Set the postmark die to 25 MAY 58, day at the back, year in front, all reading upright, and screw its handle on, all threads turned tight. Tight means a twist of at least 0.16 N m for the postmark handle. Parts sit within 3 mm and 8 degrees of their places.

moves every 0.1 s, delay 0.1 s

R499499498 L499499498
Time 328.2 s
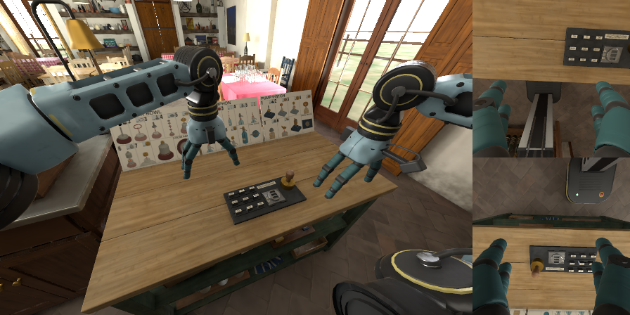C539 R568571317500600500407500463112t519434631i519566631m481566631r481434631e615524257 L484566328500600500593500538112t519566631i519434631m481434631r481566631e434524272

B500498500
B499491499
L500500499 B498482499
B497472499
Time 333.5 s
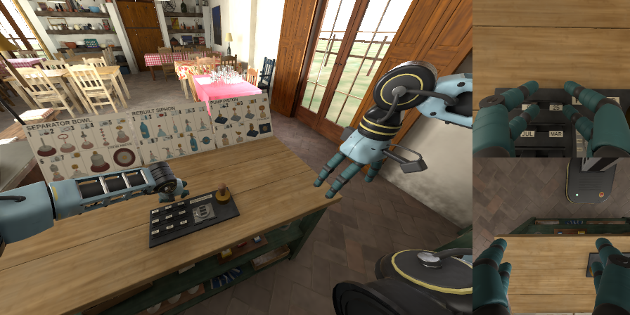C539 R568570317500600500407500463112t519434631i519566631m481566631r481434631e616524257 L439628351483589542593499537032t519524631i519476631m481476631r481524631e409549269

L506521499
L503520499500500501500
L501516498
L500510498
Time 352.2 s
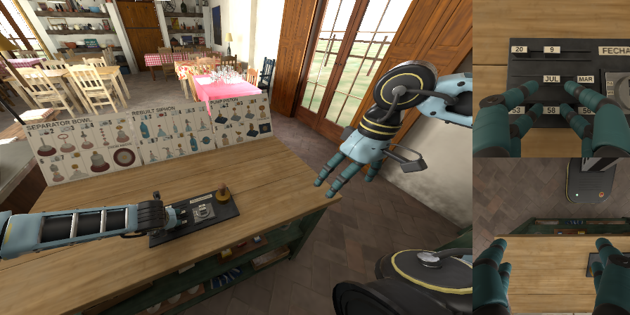C539 R568570317500600500407500463112t519434631i519566631m481566631r481434631e616524257 L438637326483589542593500537033t519524631i519476631m481482634r481519634e397548260

L505472501e502482499
L515474506
L526479512
L539488518
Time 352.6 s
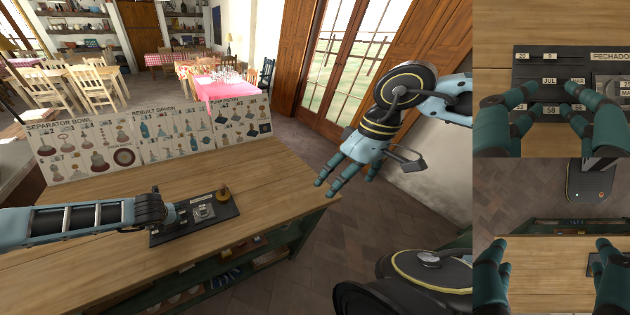C539 R568570317500600500407500463112t519434631i519566631m481566631r481434631e616524257 L439630327483589542593500537033t519524631i519476631m481482634r481518634e397544260

L548493523
L552497524
L550499522
L544502519
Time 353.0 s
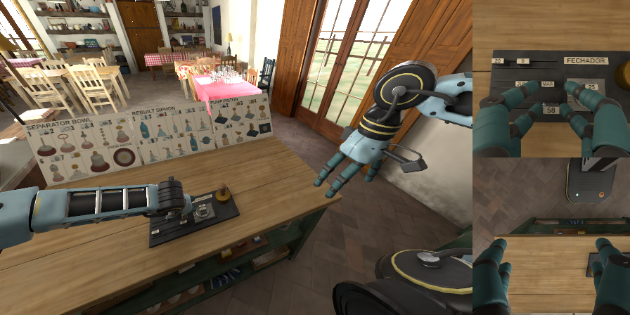C539 R568570317500600500407500463112t519434631i519566631m481566631r481434631e616524257 L452627333483589542593501537033t519524631i519476631m481482634r481518634e408544268

L535505514
L524508510
L515509506
L507507502
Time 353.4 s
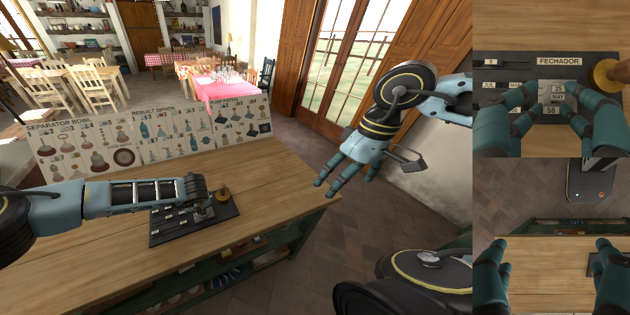C539 R568570317500600500407500463112t519434631i519566631m481566631r481434631e615524257 L465628339483589541593501537033t519524631i519476631m481482634r481518634e418548274

hold
hold
L500500499
hold
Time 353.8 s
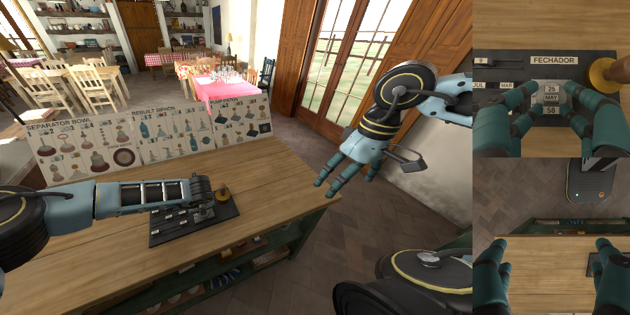C539 R568570317500600500407500463112t519434631i519566631m481566631r481434631e615524257 L467630340483589542593500537033t519524631i519476631m481482634r481518634e420549275

hold
L499501499
L499503499500499500500
L499505499
L499506499
